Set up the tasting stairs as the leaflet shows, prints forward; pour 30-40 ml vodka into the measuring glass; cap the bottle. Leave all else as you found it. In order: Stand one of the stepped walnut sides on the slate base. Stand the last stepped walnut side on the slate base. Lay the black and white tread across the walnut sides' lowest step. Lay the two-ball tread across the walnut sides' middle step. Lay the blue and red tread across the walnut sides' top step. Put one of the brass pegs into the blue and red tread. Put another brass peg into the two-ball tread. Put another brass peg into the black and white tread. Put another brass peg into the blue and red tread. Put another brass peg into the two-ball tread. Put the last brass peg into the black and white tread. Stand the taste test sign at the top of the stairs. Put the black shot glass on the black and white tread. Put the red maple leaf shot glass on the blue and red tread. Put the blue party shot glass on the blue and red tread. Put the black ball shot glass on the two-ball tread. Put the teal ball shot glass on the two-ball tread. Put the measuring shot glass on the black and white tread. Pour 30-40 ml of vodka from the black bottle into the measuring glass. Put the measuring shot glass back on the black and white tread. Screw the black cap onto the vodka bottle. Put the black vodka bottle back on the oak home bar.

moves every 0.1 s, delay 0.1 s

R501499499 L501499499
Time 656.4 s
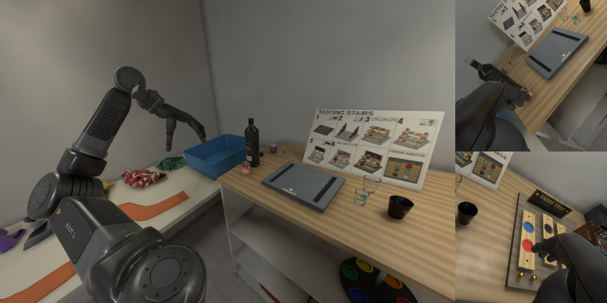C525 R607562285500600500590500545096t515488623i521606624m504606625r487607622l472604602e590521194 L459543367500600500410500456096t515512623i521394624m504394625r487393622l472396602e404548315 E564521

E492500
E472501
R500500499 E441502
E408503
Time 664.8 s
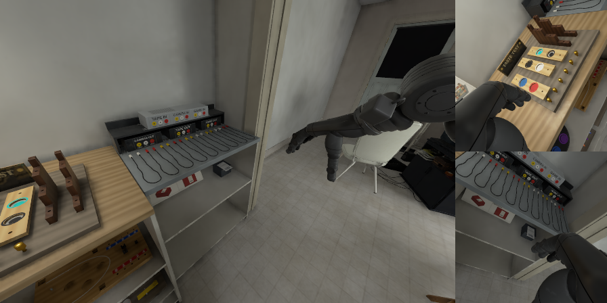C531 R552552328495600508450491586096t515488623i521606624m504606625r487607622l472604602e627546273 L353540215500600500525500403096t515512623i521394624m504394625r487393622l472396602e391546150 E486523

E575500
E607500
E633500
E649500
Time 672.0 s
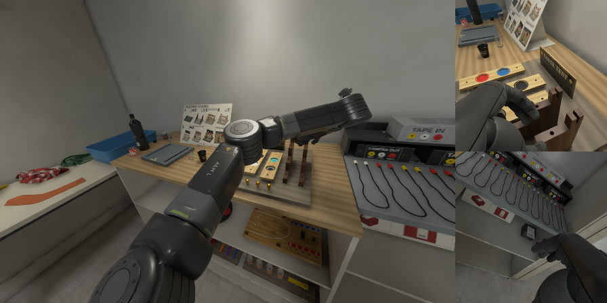C528 R613554209506600507566491575096t515488623i521606624m504606625r487607622l472604602e586547121 L572571392528584547584503446030t515476624i524431625m506430625r490460566l479461559e505542340 E557523

Lr500500501l500500501
Li500499500
hold
L499499500
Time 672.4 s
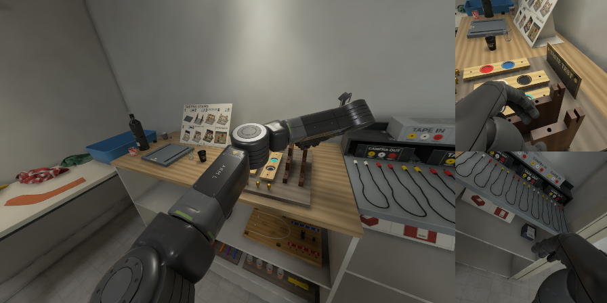C528 R613554209506600507566491575096t515488623i521606624m504606625r487607622l472604602e586547121 L574575393526582551589500455032t515477624i524430625m507430625r490460566l479461560e509544338 E557523

hold
L499504501e500498499
L498514502
L498522503500499499500
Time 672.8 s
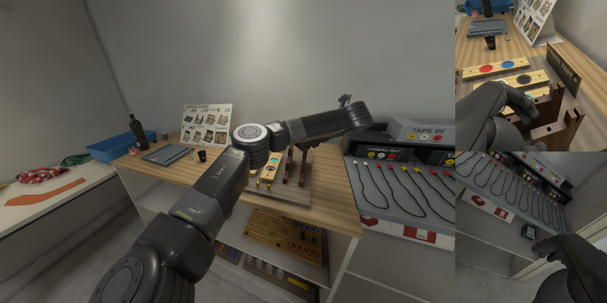C528 R614554210506600507566491575096t515488623i521606624m504606625r487607622l472604602e586548121 L574577394526582551589501454032t515477624i524430625m507430625r490460566l479461560e509545338 E557523

L498527504
L499522505
L499518504
L499511502
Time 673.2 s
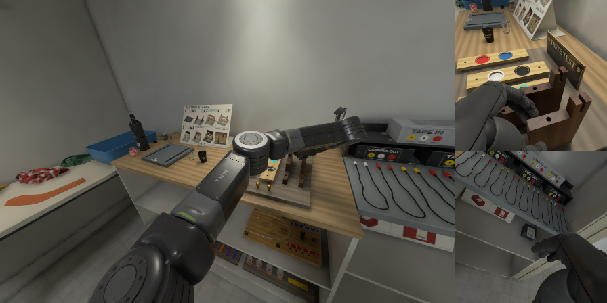C528 R614555210505600507566491575096t515488623i521606624m504606625r487607622l472604602e586548120 L574587395526582551589500455032t515477624i524430625m507430625r490460566l479461560e509550339 E557523

L499505500
hold
L498499500
hold
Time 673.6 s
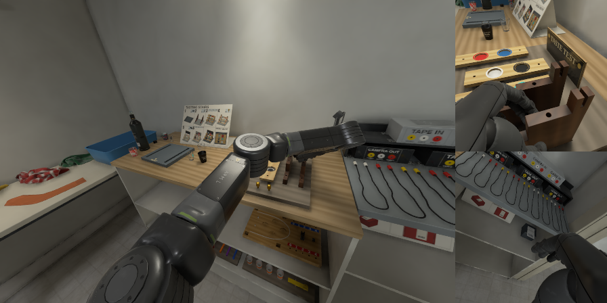C528 R614554210506600507566491575096t515488623i521606624m504606625r487607622l472604602e586548121 L574590396526582551589500455032t515477624i524430625m507430625r490460566l479461560e509551340 E557523

Lt500496500i500504500m500504500
Lm500505500
Lt500496500i500504500
Lt500496500i500504500m500505500
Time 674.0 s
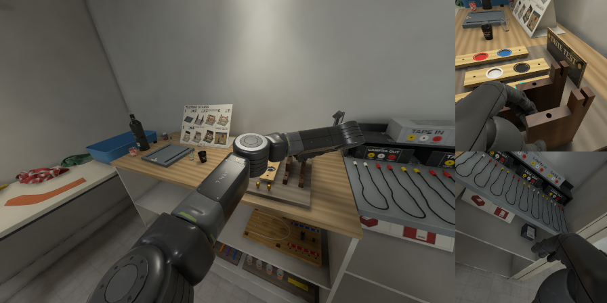C528 R614554210506600507566491575096t515488623i521606624m504606625r487607622l472604602e586548120 L574590396526582551589500455025t515474624i524433625m507434625r490460566l479461560e509551340 E557523

Li500504500m500505500
Lt500497500i500504500m500505500
Lt500497500i500505500m500505500
Lt500496500i500504500m500505500
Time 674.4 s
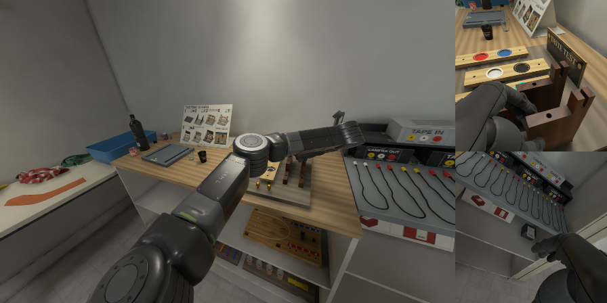C528 R614554210506600507566491575096t515488623i521606624m504606625r487607622l472604602e586548120 L574590396526582551589500455017t515470624i524437625m507439625r490460566l479461560e509551340 E557523

Lt500496500i500505500m500503500
Lt500501500i500505500m499500500
Li500503500
Lt500492498i499502499m499505498r500500499
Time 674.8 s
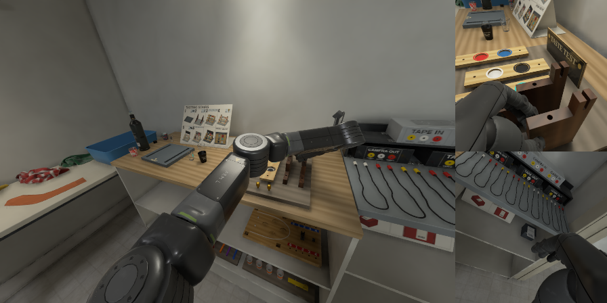C528 R614554210506600507566491575096t515488623i521606624m504606625r487607622l472604602e586548121 L574589396526582551589500455014t515470625i524442626m506441626r490460566l479461560e509551340 E557523

Lt501483496i499504498m500508497r500500497l500500498
Lt502478493i499507497m500510496l501500497
L499497500i499508497r500500497
L499490500i498509496m499511495r500500497l501499497
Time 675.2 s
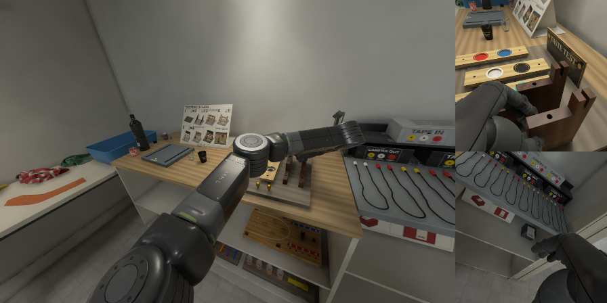C528 R614555210506600507566491575096t515488623i521606624m504606625r487607622l472604602e586548121 L574590396526582551589500455011t515468624i524441625m507441626r490460564l479461558e509551340 E557523

L499484500
L499481500i498509497r500500497l500500498
L499481499r500500497l500500498
L499481499
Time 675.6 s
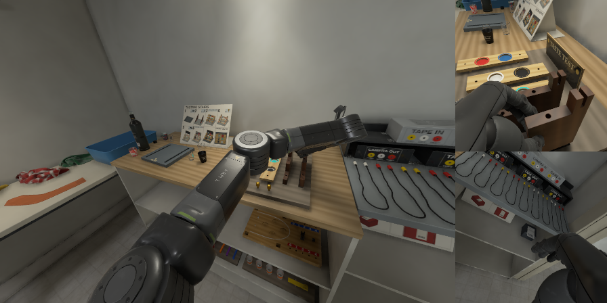C528 R614554210506600507566491575096t515488623i521606624m504606625r487607622l472604602e586548120 L574584396526582551589500455011t515467624i523441625m506442626r491460561l479460555e509549339 E557523

L498478500t502482494r500499497l500499498
L498472500
L499465500e504480492
L499463499r499499499l500499499e506481491
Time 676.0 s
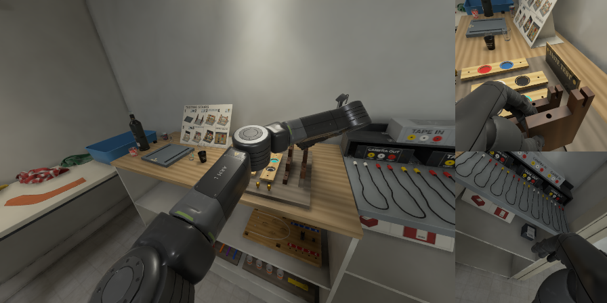C528 R614554210506600507566491575096t515488623i521606624m504606625r487607622l472604602e586548120 L574574396526582551589500455011t515467624i523441625m506442626r491459557l479459552e510545338 E557523

L498468499e505485492
L499481499
L499493500r500499499l500499499
hold
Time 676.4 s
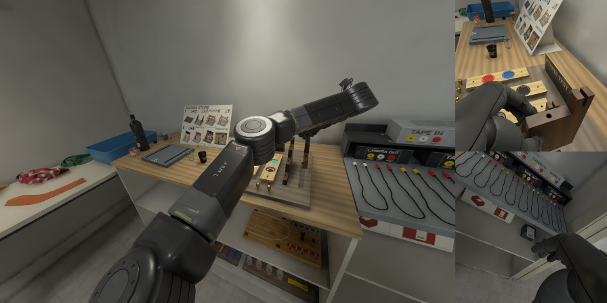C528 R614555210506600507566491575096t515488623i521606624m504606625r487607622l472604602e586548121 L574564396526582551589500455011t515467624i523441625m506442626r490458557l478459552e511539335 E557523

hold
hold
hold
L497497499
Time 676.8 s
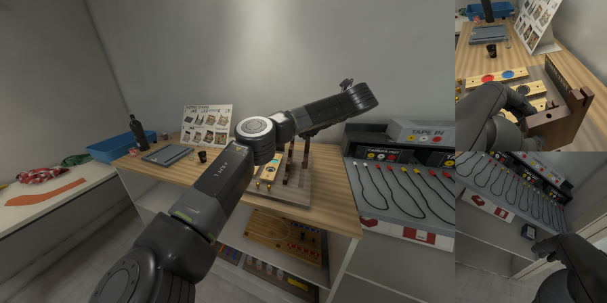C528 R614555210505600507566491575096t515488623i521606624m504606625r487607622l472604602e586548120 L574564396526582551589500455011t515467624i523441625m506442626r490458556l478458551e512539335 E557523

L496497500
L497498500
hold
hold
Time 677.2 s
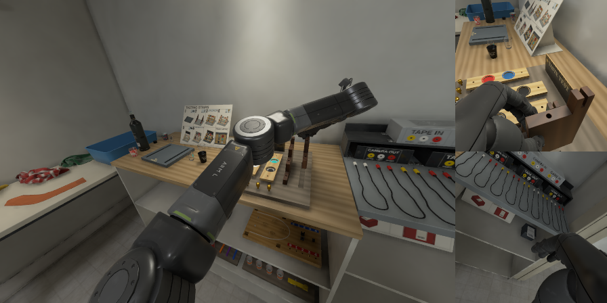C528 R614555210506600507566491575096t515488623i521606624m504606625r487607622l472604602e586548120 L574564396526582551589500455011t515467624i523441625m506442626r490458556l478458551e511539335 E557523

B500501501
B500505504
B500512510
B500521518
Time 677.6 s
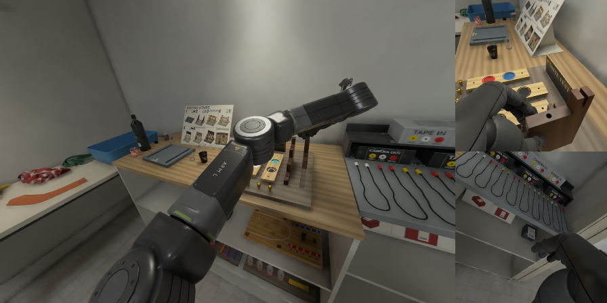C528 R614555210505600507566491575096t515488623i521606624m504606625r487607622l472604602e585548120 L574564396526582552589500455011t515467624i523441625m506442626r490458556l478458551e511539336 E557523

B500529525
B500536530
B500543536
B500549542
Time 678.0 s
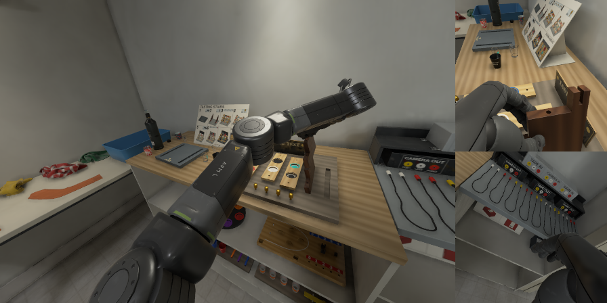C528 R613555210506600507566491575096t515488623i521606624m504606625r487607622l472604602e585547118 L574564396527582551589499454015t515472625i523440626m506443625r490458556l478458551e513539334 E557523

Lt503472492i499510496m500503498r500499500 B500555548
Li498514495m500503498 B499561553
Lm500502500 B499566555
Lt499508504i501498502m500498503r500503510l501503509 B499568557
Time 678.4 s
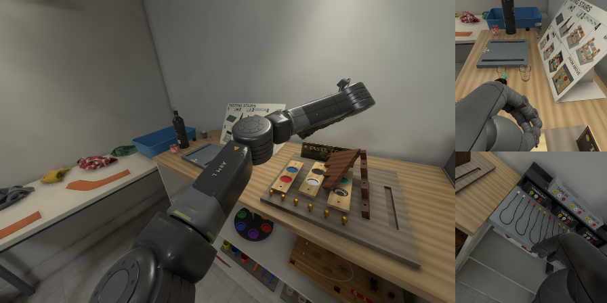C528 R613555210505600507566491575096t515488623i521606624m504606625r487607622l472604602e585547116 L573565396526582551589500455000t516456621i523447623m506449622r490457556l478458551e514539333 E557523

Lt499506504i501499502m500499503 B498570559
Lt499504503i500500502m500500502 B498572561
Lt499497501i500504501 B498573562
Lt500497499i499501499 B500491492
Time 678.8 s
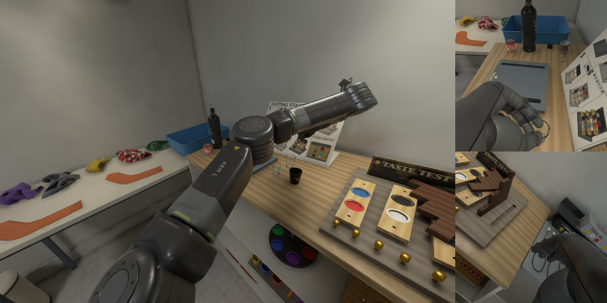C528 R614555210505600507566491575096t515488623i521606624m504606625r487607622l472604602e585548115 L574564396526582551589500455000t515461625i524446626m506448625r490460566l479461560e515539332 E557523

Lt501489497i499505498m500505498r500500498l500500498
Lt502483493i498508496m500508496r500500497
Lt502481493i498509497m499509496l501500497
Lm499508496r500500497l501500497
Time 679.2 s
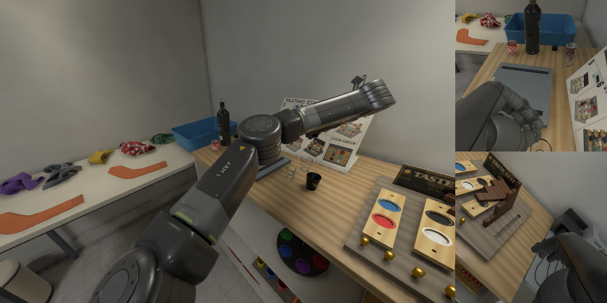C529 R619555202506600507566491575096t515488623i521606624m504606625r488607622l472604602e588552110 L580563387526582552589500455000t516456623i524448625m507450625r490460564l479461558e519537327 E557523

Lm499508496r500500497
Lt501485493r500500497l500500498
Lm499507496r500500497l500500498
Li499508497r500500497l500500498
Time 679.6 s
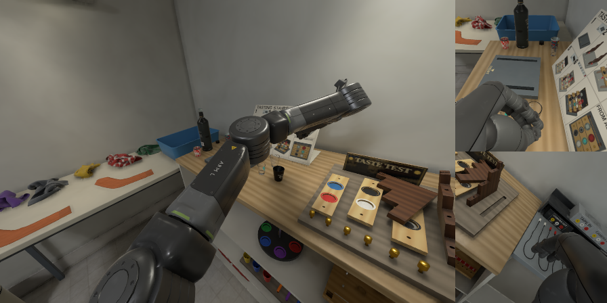C527 R611554213507600507566490575096t515488623i521606624m504606625r487607622l472604602e585546122 L572564399526582551589500455000t515455623i523448625m506451625r490460561l479461555e511540339 E557523

Lt501486493l500499498
R509504483502500501500 L508492484502500501500m500506497r500499498l500499498 B501498499
L503498495i498507497l500499498
Lt501488494
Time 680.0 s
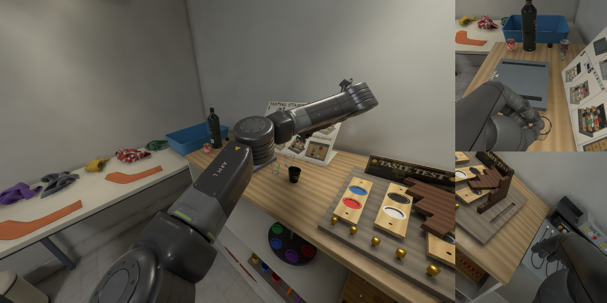C528 R614555210506600507565491575096t515488623i521606624m504606625r487607622l472604602e585548122 L573564396525582552590500455000t515453622i525449625m504453624r490460558l479460553e511539337 E557523

Lt501489494i497506497r499499499l500499499
Ll500499499
Lt501490495r499499499 E499500
R499499497 Li498506498r500498499 E484504
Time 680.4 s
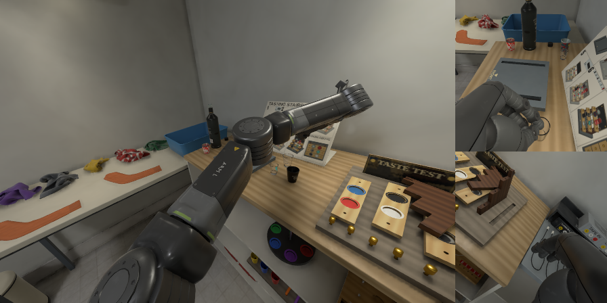C528 R613555211506600506565491575096t515488623i521606624m504606625r487607622l472604602e586547121 L572565397525582551590500456000t515452621i524448625m504453624r490459557l478459551e510540335 E557523

Lt500490495 E456511
Lt500491495i499506498m500503498 E421520
E392527
E375532
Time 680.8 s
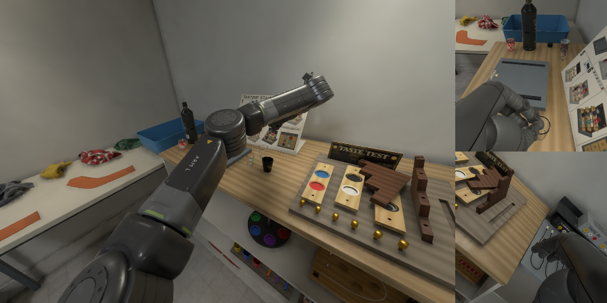C531 R614553227505600507554491584096t515488623i521606624m504606625r487607622l472604602e600546135 L547563406518582554595500469000t515452621i525448625m504453623r490457556l478459551e494538337 E549525

E375532
E393527
E427518
hold
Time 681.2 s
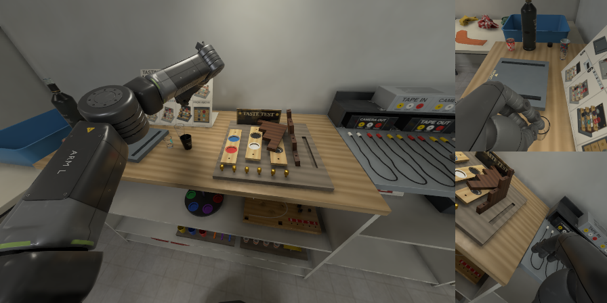C541 R596549289500600509501491600096t515488623i521606624m504606625r487607622l472604602e633542203 L444559404486582555597500525000t515451620i525449625m503453623r490457556l478459551e436534317 E517533

hold
Lt500493496
Li498504498
hold
